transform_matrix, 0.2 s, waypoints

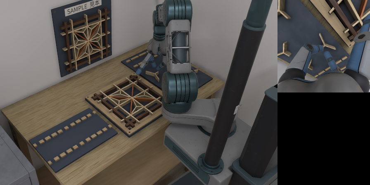R 528 -88 873, 0 0 -100, 99 11 0, 8, tips 0 -14 158, 129 0 133, 0 14 158, -126 0 136. Base. Camera -408 785 1759, 59 -49 -64, -60 -80 5
matrix: -0.110 0.994 -0.002 0.528 0.994 0.110 -0.001 -0.088 -0.001 -0.002 -1.000 0.873; gripper: 0.008; thumb: 0.000 -0.014 0.158; index: 0.129 0.000 0.133; middle: 0.000 0.014 0.158; ring: -0.126 0.000 0.136
base: 0.000 0.000 0.000

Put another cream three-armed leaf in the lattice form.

matrix: -0.116 0.993 0.005 0.532 0.993 0.116 -0.007 -0.093 -0.007 0.004 -1.000 0.857; gripper: 0.009; index: 0.128 0.000 0.134; ring: -0.125 0.000 0.136
